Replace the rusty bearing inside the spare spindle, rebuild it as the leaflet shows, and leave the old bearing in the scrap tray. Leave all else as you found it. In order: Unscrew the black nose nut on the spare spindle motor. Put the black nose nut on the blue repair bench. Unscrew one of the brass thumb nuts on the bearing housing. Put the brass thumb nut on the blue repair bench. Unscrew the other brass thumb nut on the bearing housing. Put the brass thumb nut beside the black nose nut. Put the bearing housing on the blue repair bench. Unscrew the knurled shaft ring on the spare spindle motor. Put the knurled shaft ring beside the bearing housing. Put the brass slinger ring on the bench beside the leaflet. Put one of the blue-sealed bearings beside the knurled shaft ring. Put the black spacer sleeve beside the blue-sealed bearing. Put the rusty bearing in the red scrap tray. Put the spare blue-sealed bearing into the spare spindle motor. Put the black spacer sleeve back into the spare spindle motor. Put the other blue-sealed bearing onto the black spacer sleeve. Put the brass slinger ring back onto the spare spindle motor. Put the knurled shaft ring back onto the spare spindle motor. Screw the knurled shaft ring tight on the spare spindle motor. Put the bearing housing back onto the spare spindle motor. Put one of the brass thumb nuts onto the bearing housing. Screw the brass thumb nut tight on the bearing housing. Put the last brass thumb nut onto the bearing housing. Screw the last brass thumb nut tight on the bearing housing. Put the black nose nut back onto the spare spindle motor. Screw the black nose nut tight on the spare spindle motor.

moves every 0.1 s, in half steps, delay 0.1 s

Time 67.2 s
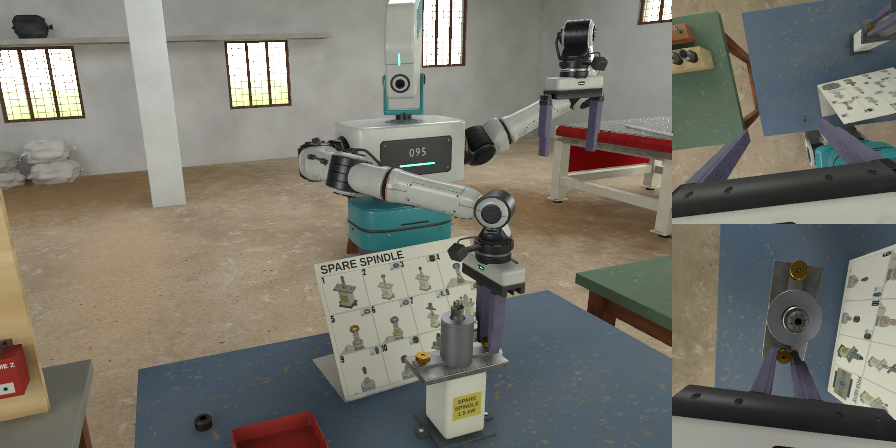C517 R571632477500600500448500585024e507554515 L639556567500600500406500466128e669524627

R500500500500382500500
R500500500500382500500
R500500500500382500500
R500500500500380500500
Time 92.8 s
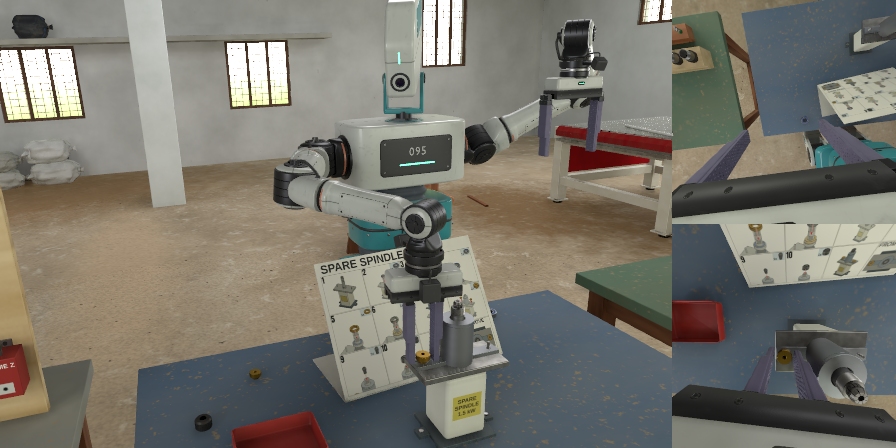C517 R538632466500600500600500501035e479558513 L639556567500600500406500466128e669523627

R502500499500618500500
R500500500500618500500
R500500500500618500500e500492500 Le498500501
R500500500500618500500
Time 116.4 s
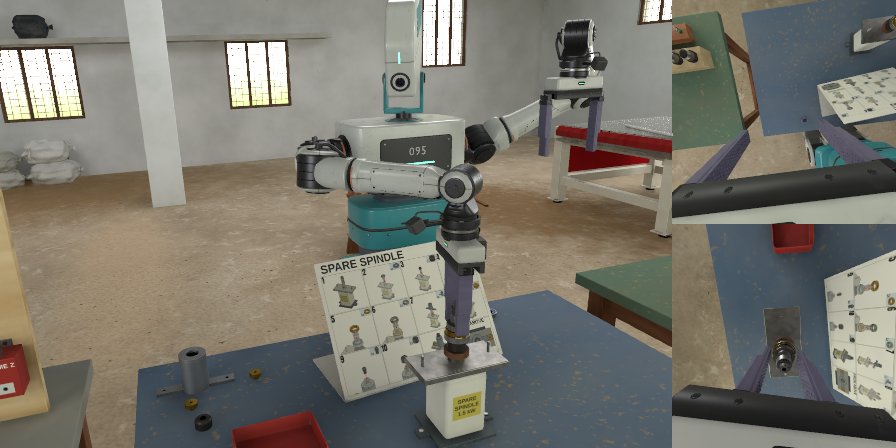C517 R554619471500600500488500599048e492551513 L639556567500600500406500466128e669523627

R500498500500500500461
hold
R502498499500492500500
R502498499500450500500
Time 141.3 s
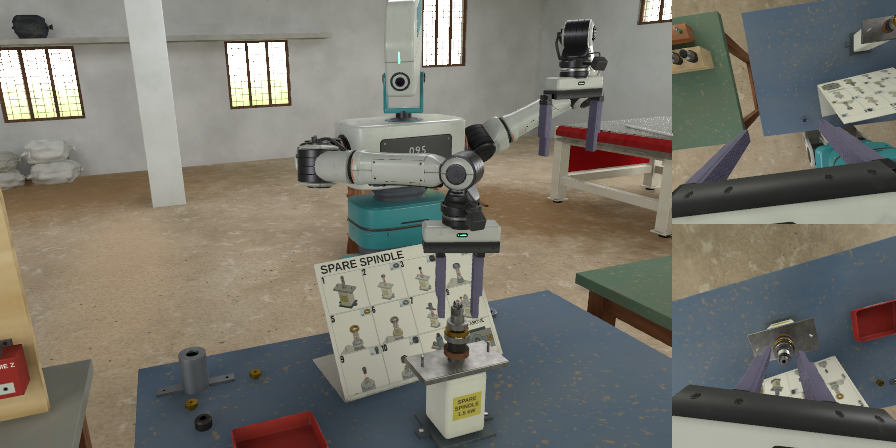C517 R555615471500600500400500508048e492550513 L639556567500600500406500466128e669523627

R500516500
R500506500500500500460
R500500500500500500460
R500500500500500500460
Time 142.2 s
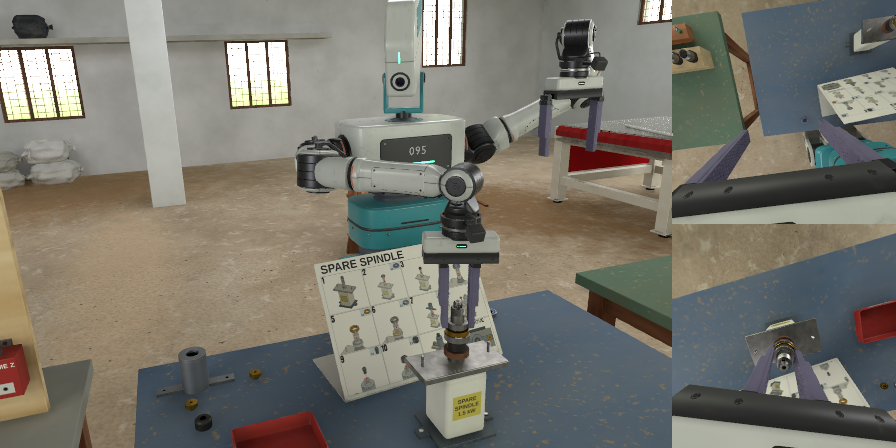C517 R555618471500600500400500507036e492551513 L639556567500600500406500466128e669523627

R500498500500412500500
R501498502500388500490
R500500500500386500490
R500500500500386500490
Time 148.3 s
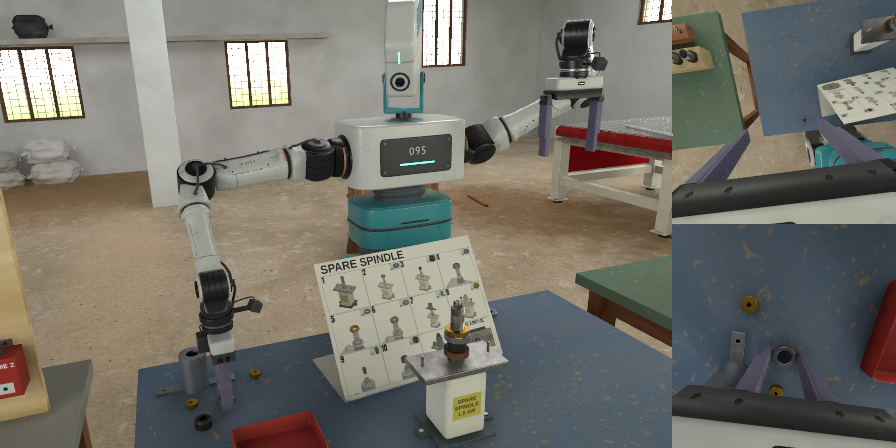C517 R437673496500600500535500406057e417563556 L639556567500600500406500466128e669523627

R506450498
R514428497
R532412493
R551402489
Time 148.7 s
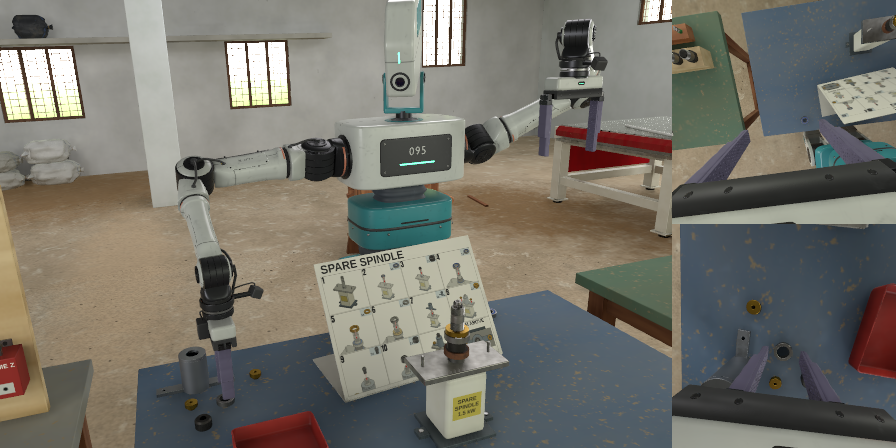C517 R439660496500600500536500407058e415560560 L639556567500600500406500466128e669523627

R567402485
R579406483
R588412480
R593418481
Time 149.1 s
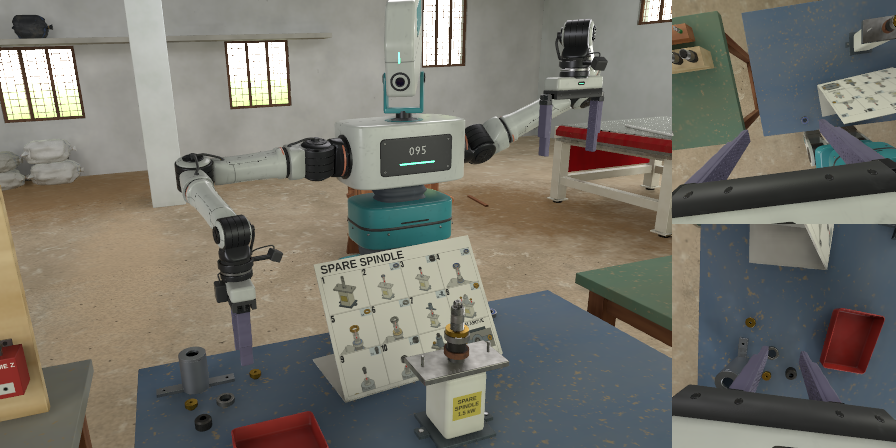C517 R454639492500600499536500407058e417560555 L639556567500600500406500466128e669523627

R597424481
R601428480e540490433
R602432478e552484429 Le499498503
R604436477e560482429
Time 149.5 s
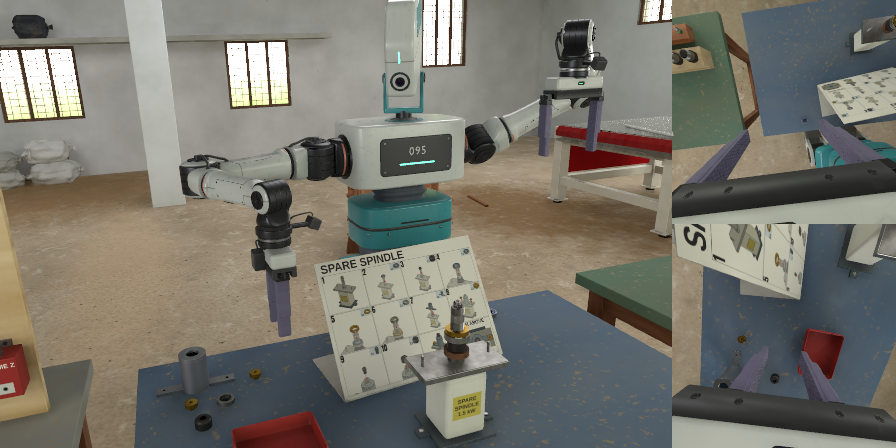C517 R476622488500600500536500407058e427558541 L639556567500600500406500466128e669523627

R607440478e567482430
R609442477e573480435
R610446477e582474438
R612450476
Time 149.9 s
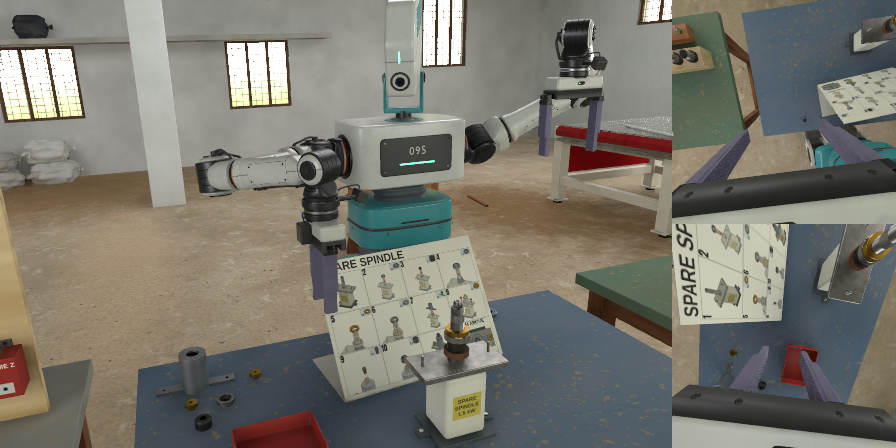C517 R499609483500600500536500407058e443553526 L639556567500600500406500466128e669523627

R614454475
R617458477499500498500
R617464477
R619470476
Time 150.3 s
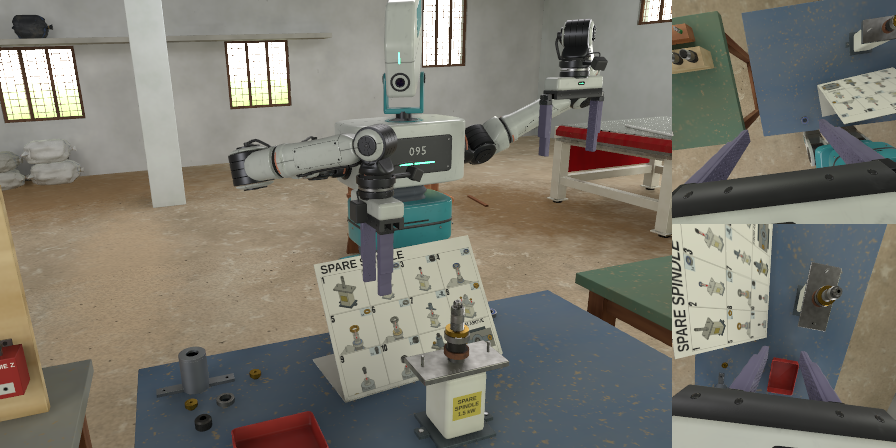C517 R525599478500600501536501407058e466548516 L639556567500600500406500466128e669523627

R614484475
R606500476
R586518481
R557538487
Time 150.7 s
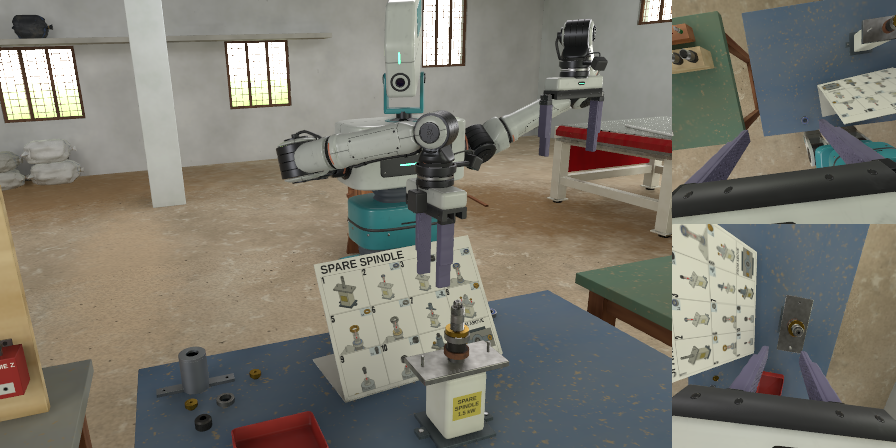C517 R549596473500600501536501407058e490546514 L639556567500600500406500466128e669523627

R528560490
R511580494
R501582497
R499570498
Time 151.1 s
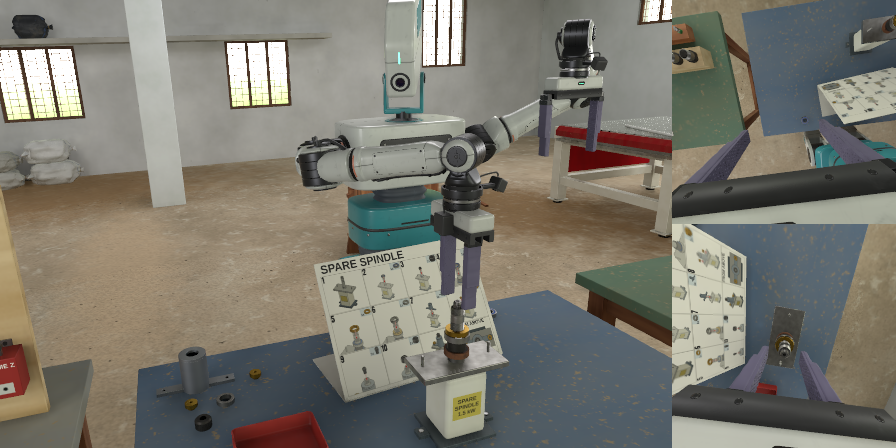C517 R555610471500600500536501407058e493553513 L639556567500600500406500466128e669523627

R499550498
R500534500
R500520500
hold
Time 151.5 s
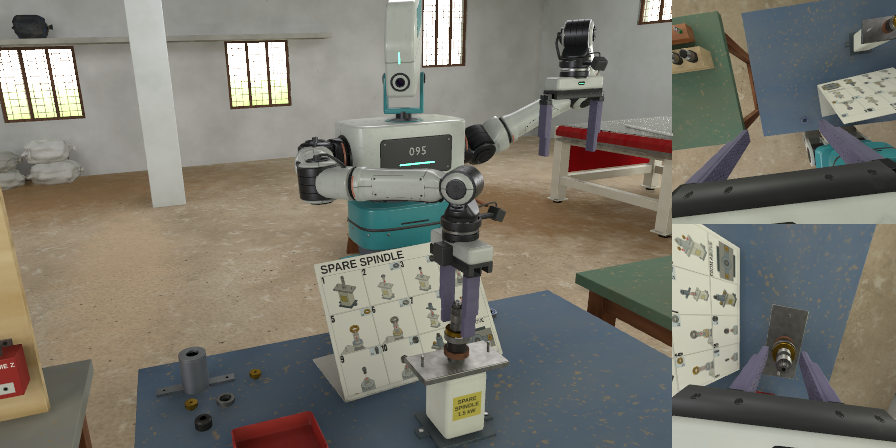C517 R555620471500600500536500407058e492557512 L639556567500600500406500466128e669523627

R500502500500500500460
R500500500500500500460
R500500500500500500460
hold
hold
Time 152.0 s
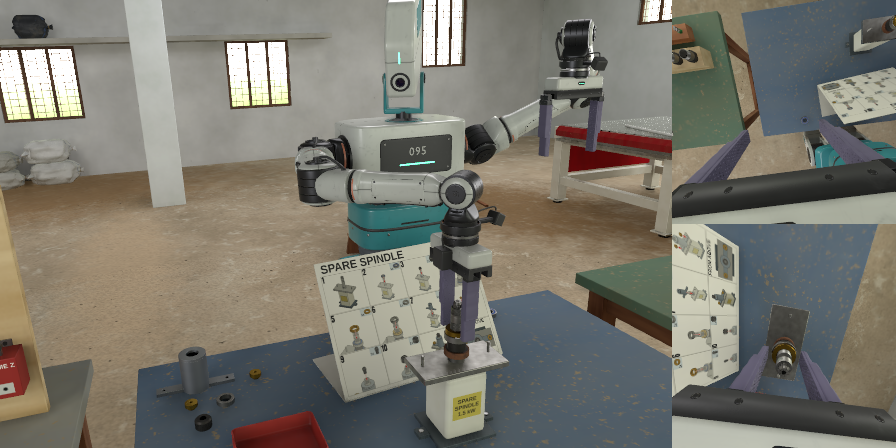C517 R555621471500600500536500407051e492557512 L639556567500600500406500466128e669523627

R500498500500500500460
R500498500500500500490
R500500500500500500490
R500492500500500500490
R500480500
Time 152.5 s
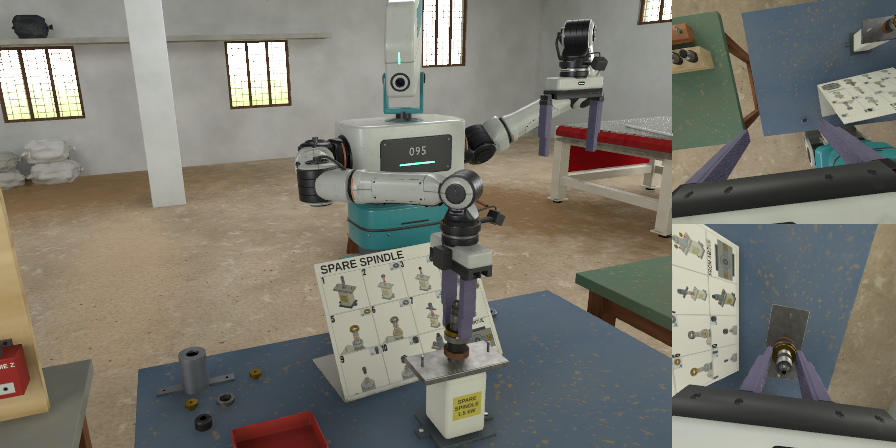C517 R555621471500600500536500407042e492557512 L639556567500600500406500466128e669523627

R500466500
R501460502
R500454500
R500446500
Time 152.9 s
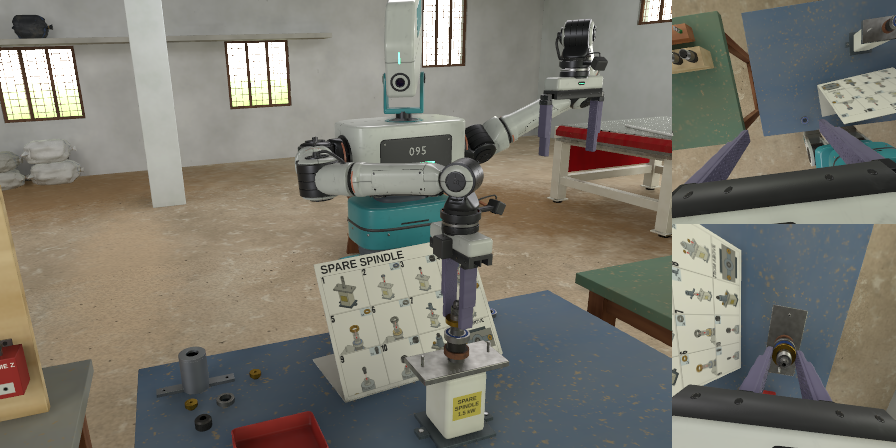C517 R555613471500600500536500407042e492553513 L639556567500600500406500466128e669523627

R500448500
R500460500
R500476500
R500490500
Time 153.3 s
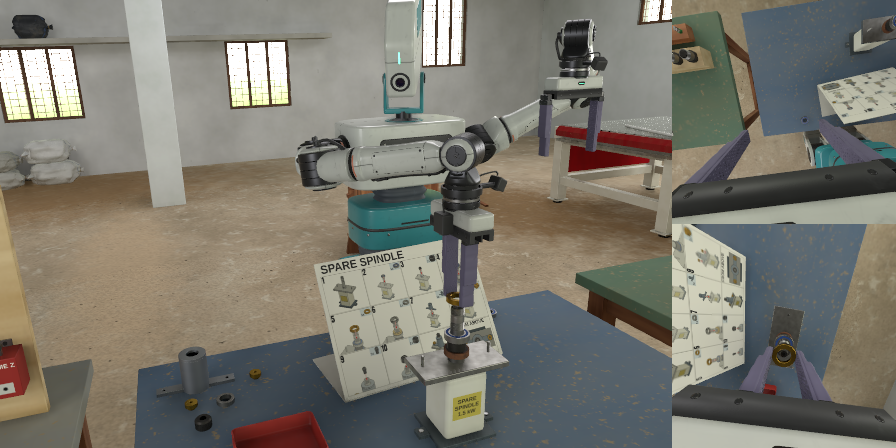C517 R555604471500600500536500407042e494549513 L639556567500600500406500466128e669523627

hold
hold
R487492505500502500500
R472486510
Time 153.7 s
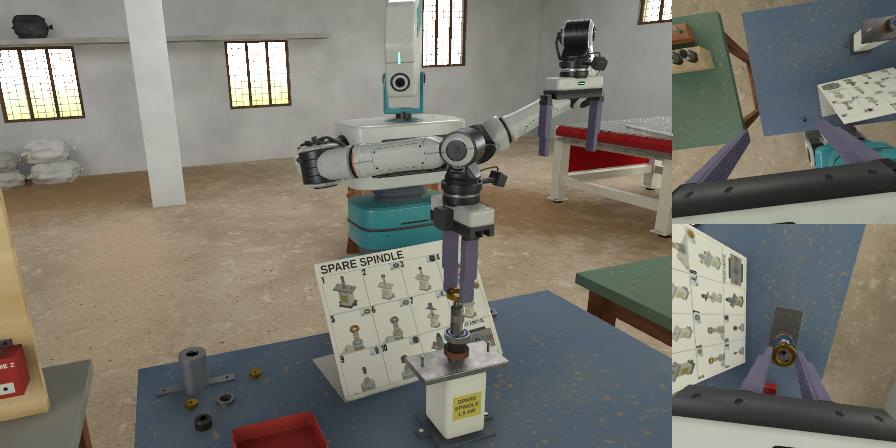C517 R554603471500600500536500407042e492548513 L639556567500600500406500466128e669523627

R445488517500504500500
R421498523500504500500
R400510528502506499500
R387520535502506499500
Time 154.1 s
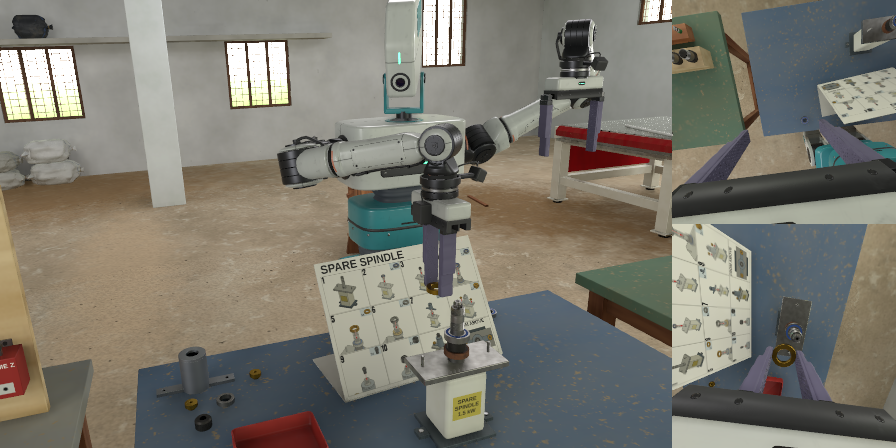C517 R541601475500600499533499406042e474549514 L639556567500600500406500466128e669523627

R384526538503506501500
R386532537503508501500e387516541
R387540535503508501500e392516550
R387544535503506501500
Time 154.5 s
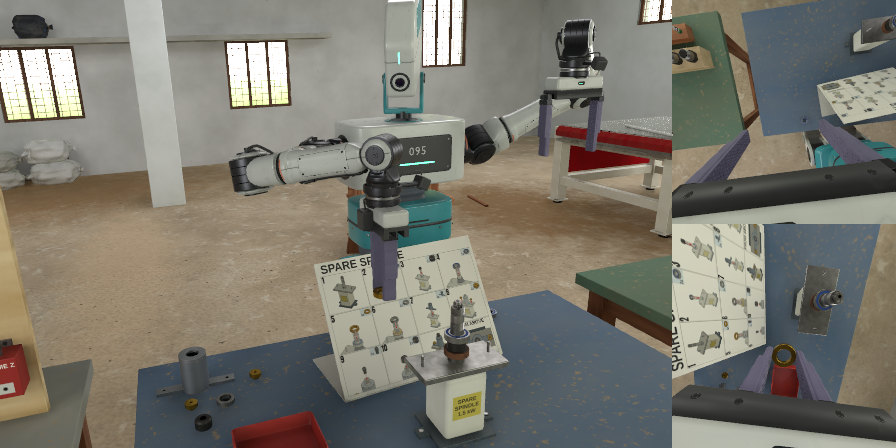C517 R516608483501600499527499404042e448553523 L639556567500600500406500466128e669523627

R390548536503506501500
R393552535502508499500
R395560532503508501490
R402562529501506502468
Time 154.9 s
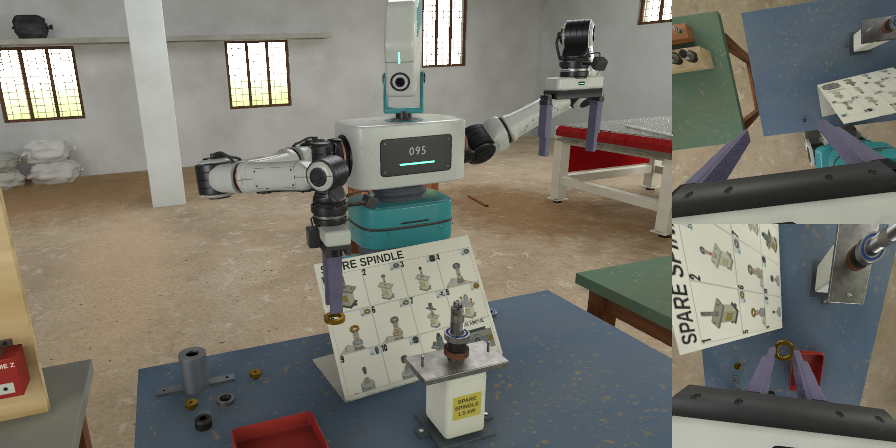C517 R492619491501600500522499403032e429558538 L639556567500600500406500466128e669523627

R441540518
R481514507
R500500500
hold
